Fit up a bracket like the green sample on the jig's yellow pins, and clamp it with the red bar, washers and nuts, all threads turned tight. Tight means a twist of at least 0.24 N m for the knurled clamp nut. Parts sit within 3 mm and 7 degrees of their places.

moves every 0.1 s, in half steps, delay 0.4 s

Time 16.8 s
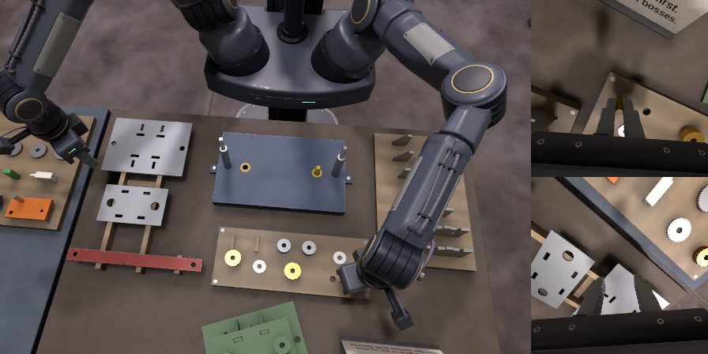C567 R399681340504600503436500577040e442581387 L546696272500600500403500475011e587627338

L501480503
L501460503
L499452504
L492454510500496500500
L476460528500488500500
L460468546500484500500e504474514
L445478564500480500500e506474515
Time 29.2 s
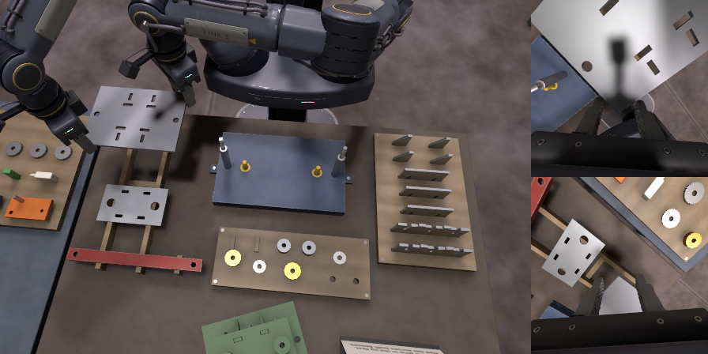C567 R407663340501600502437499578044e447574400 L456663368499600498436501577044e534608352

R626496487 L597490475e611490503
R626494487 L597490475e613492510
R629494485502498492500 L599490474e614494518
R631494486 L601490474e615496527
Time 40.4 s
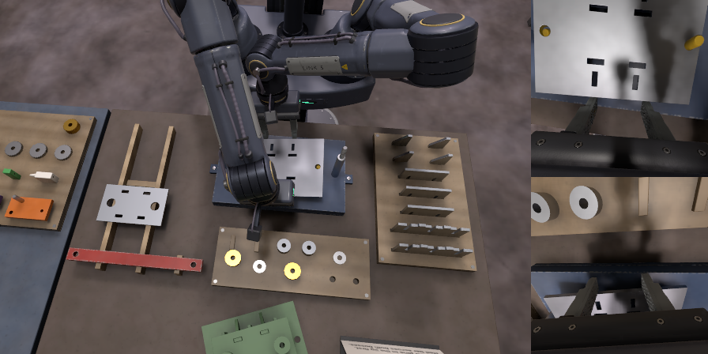C567 R503696318517597517402516510060e474592368 L508696359513597480402515510060e566607345

R504498520508498502500 L499498485495500503500
R504496520507498504500 L499496485496500505500
R504494520509498505500 L497492484496500507500
R503494522508498507500 L496490486494500506500
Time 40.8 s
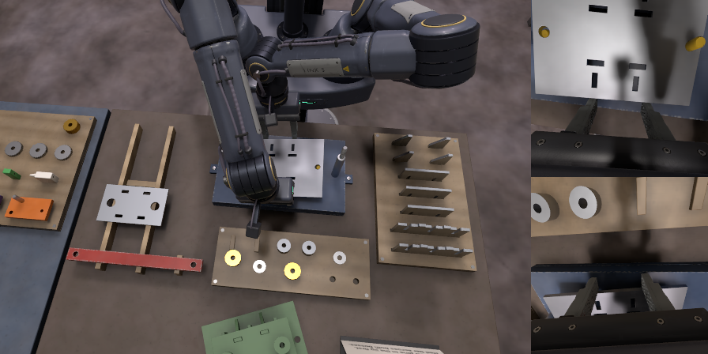C567 R503696317517597514402516510060e474591369 L508696359513597481402515511060e567607345

R503494522508498507500 L496488486493500508500
R503492522508498507500 L496486486493500508500
R504492520508498507500 L497484484493500508500
R504492520508498507500 L497486484493500508500
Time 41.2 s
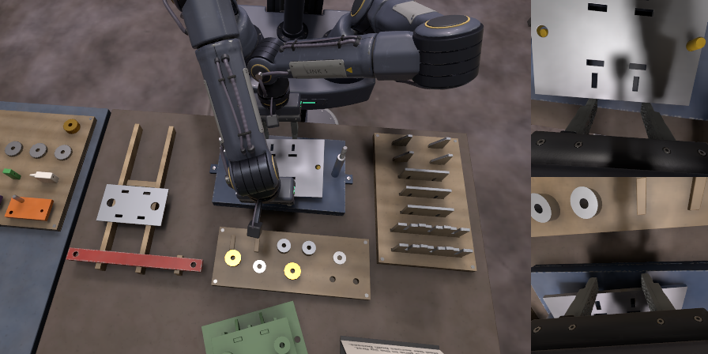C567 R503695317515598515402514510060e475591369 L508696359511598483401513511060e568607345

R506492521 L497486484494500506500
R504492520508498502500
L497488484492500504500
hold
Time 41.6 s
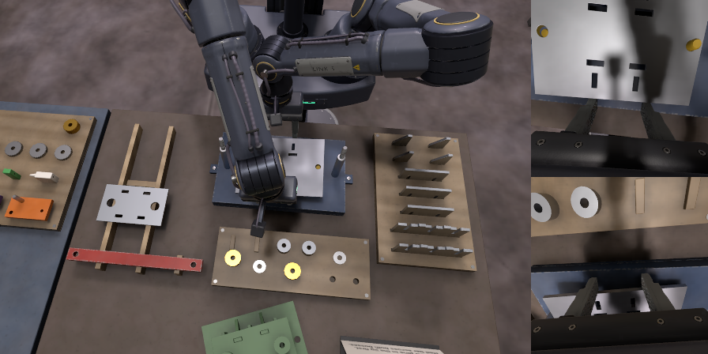C567 R503694317510598515401509510060e478591370 L508695359507598483401509511060e572606345

R503498522
hold
hold
L496492486493498502500e500502500
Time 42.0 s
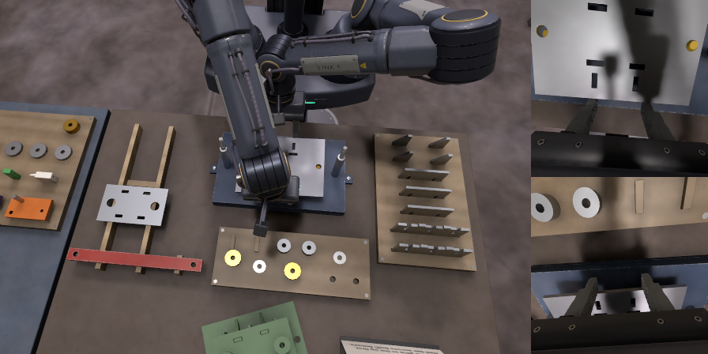C567 R503693317507599515401506510060e479590370 L508694359504599484401506511060e574606346

L494494487e499502497
R503500522508498501500
R503500522508498501500 L496494486
R506502521508498502500 L497496484492498504500
R504504520 L497496484492498506500
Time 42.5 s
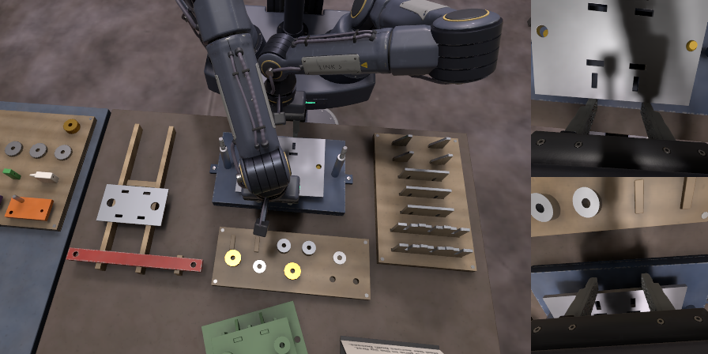C567 R503693318507599515401506510060e479590371 L508694359504599484401505510060e574606346

R503504522510500503500 L497498484492500506500
R503504522509500505500 L496498486492500506500
R504506520 L497500484
R504506520508498502500 L497500484492498504500
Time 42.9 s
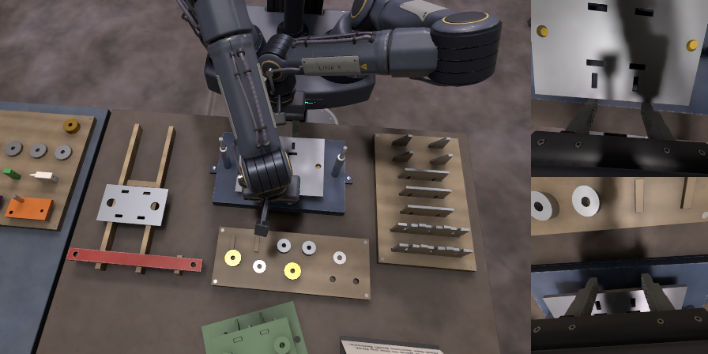C567 R503694318506599515401504509060e480591370 L508694359503599484401504510060e574607345

hold
R501500521508500501500 L497494484493500502500
R501498521508500501500
hold
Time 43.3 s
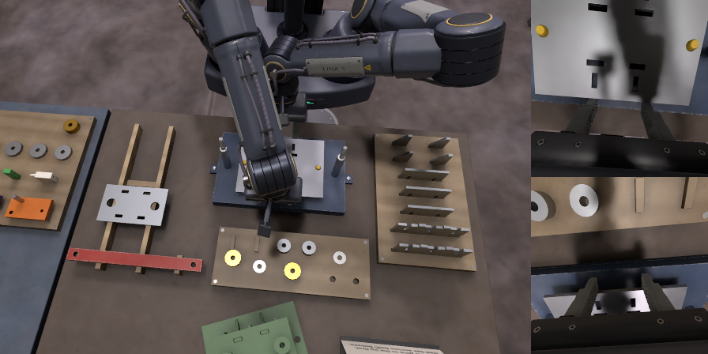C567 R503695318503599515400501510060e482591370 L508696360499599484400501510060e576607345

hold
R502502520504500499500 L497494484496500501500
R502506520500500500500 L497496484500500500500
R502508520497500501500 L497498484503500499500
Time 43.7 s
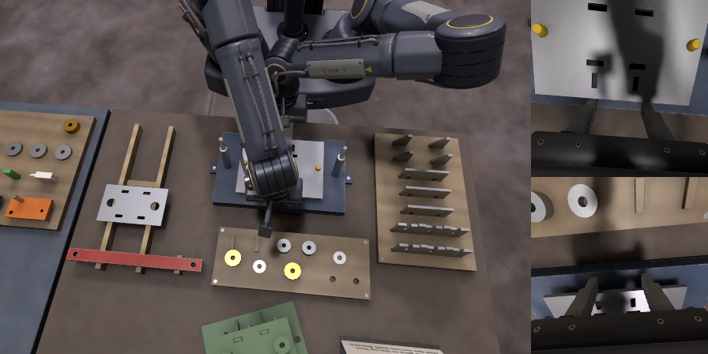C567 R503696318502599516400500510060e482592370 L508696360498599484400500510060e576608345

R504508520497500501500 L497500484504500499500
R504506520496500501500 L498500487504500499500
R503504518497498501500 L497498489502498501500
R502500513500498500500 L496498492497498501500
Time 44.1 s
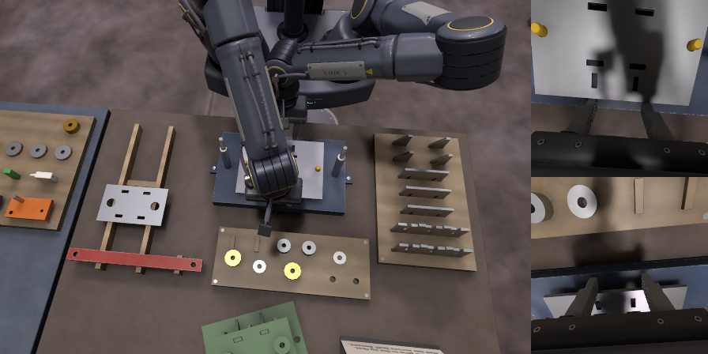C567 R503696318502599513401500510060e483591370 L508697359499599487401500510060e577609345

R501498509504500499500 L497498497e499504497
R501498504 L497498501
R498498499 L500498506
R498496493502500501500 L501496511500500500500
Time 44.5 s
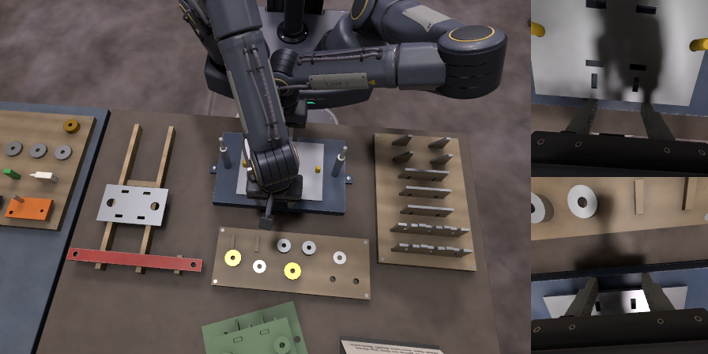C567 R503698318501600505400500510060e484590372 L508698360499600495401500510060e578611343

R497492489498500499500 L502494513503500499500
R498494493 L501494509
hold
hold
